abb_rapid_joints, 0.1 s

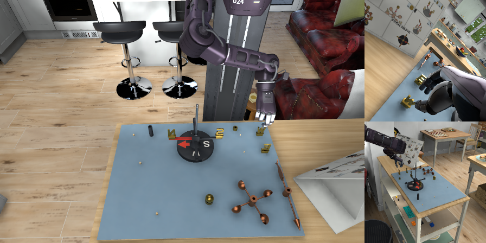R joints 68 2 -117 101 24 -80 110, 387 116 98, 0 0 -100, 98 18 0, 20, tips 12 23 105, 20 56 106, 5 56 105, -8 34 55, -18 33 50. Torso joints 888. Base. Camera 989 -81 721, -66 -12 -74, -16 99 -1
MoveAbsJ [67.7,2.0,-117.0,101.4,23.6,-79.6,110.1], vmax, fine, tool0;
g_MoveTo 20.4;
Set_thumb [12.3,23.0,105.1];
Set_index [20.3,55.7,105.6];
Set_middle [5.0,56.3,105.5];
Set_ring [-8.0,33.8,55.1];
Set_little [-17.8,32.7,50.1];
Set_torso [888.2];
Set_base [0.0,0.0,0.0];

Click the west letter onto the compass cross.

MoveAbsJ [65.3,1.7,-118.1,98.0,21.3,-77.3,110.0], vmax, fine, tool0;
g_MoveTo 19.7;
Set_thumb [12.2,23.1,105.1];
Set_index [20.3,54.7,105.6];
Set_middle [5.0,55.3,105.4];
Set_ring [-8.0,34.2,54.5];
Set_little [-17.3,32.8,49.5];
